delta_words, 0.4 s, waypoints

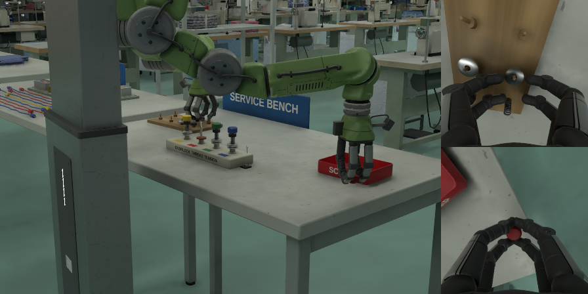R 304 438 1389, 0 100 0, 23 0 -97, 0, tips 19 -3 146, 18 4 146, -18 2 146, -18 -4 146. L -68 473 2185, 0 100 0, 58 0 82, 32, tips 18 24 131, 18 -24 131, -18 -21 130, -18 20 130. Base. Camera 1313, 0 25 97, 100 0 0

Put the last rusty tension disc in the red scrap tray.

R right 0 tipaway 0t499506497i500491496m500492496r500509496 L right 8 up 35 near 13 cw 1 open 3t500502499i500499499m500495500r500505500 B500500500
